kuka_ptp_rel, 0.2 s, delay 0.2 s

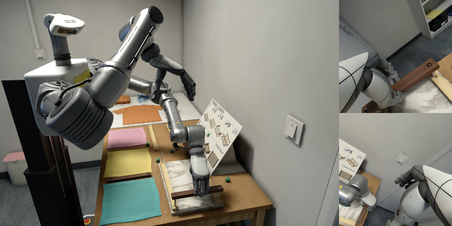R joints 73 78 -28 118 -96 101 -126, 499 -260 515, 0 0 -100, 100 0 0, 104, tips 9 -10 133, 25 112 135, 7 113 135, -11 113 131. L joints 76 7 -85 72 79 -38 -2, 593 -249 96, -1 -1 -100, -12 99 -1, 20, tips 16 -33 134, 24 -69 135, 7 -69 135, -11 -68 132. Torso joints 786. Base. Camera 465 -1010 771, 3 92 -39, 100 -4 -2

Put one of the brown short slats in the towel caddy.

R: PTP_REL {A1 0.06, A2 0.00, A3 0.01, A4 -0.05, A5 0.03, A6 0.04, A7 -0.03}
L: PTP_REL {A1 -0.18, A2 -0.56, A3 -0.87, A4 -1.00, A5 0.44, A6 0.93, A7 -0.45}
L: GRIP(4.8)
L: SET_thumb({thumb_x -1.0, thumb_y 1.8, thumb_z 0.1})
L: SET_middle({middle_x 0.1, middle_y -1.0, middle_z 0.0})
